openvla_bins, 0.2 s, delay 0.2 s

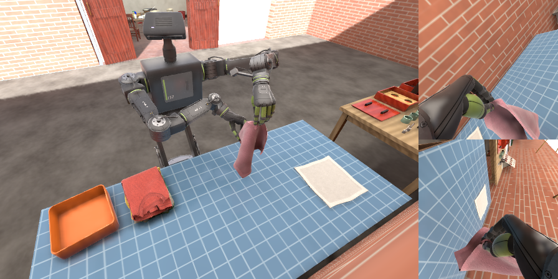R 153 -6 929, 17 98 -13, 98 -15 16, 0, tips 13 40 125, 22 51 126, 3 52 126, -12 47 121, -27 49 109. L 185 -72 744, 1 87 49, -2 -49 87, 0, tips 13 -38 125, 20 -52 126, 3 -54 127, -13 -47 122, -27 -49 109. Base. Camera 1607, 0 -74 -68

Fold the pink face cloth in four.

133 113 136 152 119 128 1 128 128 128 128 128 128 128 128 128 128 128 128 128 128 128 141 133 134 135 147 144 0 128 128 128 128 128 128 128 128 128 128 128 128 128 128 128 128 128 128
